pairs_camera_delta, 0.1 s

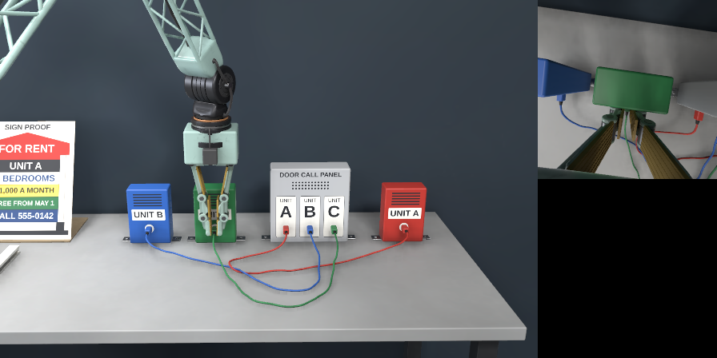R -130 108 1393, -1 94 34, 100 0 1, 13. Base. Camera 584, 0 -95 -30

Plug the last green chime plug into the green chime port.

position x=+0 y=-2 z=+7 rotation rx=+0.5 ry=+0.0 rz=-0.2 grip=-13 | base forward=+0 left=+0 turn_left=+0.0
